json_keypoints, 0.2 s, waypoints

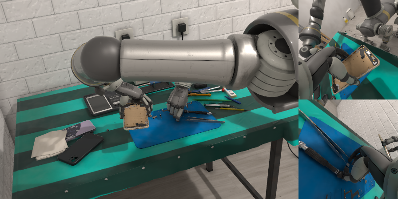R 645 234 1, 11 14 -98, -80 60 0, 11, tips 14 23 90, 15 56 91, 5 36 62, -8 34 55, -18 33 50. L 580 405 105, 1 0 -100, 23 97 0, 72, tips 12 4 104, 20 -81 105, 5 -82 105, -8 -36 47, -18 -35 42. Camera -275 594 636, 84 -24 -48, -32 -94 -10
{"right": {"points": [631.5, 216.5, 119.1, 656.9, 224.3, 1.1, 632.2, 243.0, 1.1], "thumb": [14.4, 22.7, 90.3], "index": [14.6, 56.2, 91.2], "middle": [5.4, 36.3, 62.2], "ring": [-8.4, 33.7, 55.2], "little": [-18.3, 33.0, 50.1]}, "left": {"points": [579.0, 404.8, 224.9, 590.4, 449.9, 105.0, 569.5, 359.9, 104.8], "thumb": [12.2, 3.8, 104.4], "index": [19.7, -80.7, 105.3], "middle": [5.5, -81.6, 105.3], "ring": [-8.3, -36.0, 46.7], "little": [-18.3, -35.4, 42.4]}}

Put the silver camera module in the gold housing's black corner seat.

{"right": {"points": [632.7, 216.9, 118.7, 654.5, 226.0, 0.5, 635.2, 240.7, 0.5], "thumb": [14.4, 27.6, 90.3], "index": [14.6, 52.3, 91.2], "middle": [5.3, 36.4, 63.1], "ring": [-8.5, 33.7, 55.1], "little": [-17.2, 33.1, 50.3]}, "left": {"points": [578.2, 404.7, 225.0, 587.9, 442.7, 105.1, 570.3, 367.0, 104.9], "thumb": [14.4, -26.2, 104.3], "index": [19.0, -62.6, 105.8], "middle": [4.9, -70.7, 105.0], "ring": [-8.4, -35.3, 47.5], "little": [-17.6, -34.5, 43.2]}}
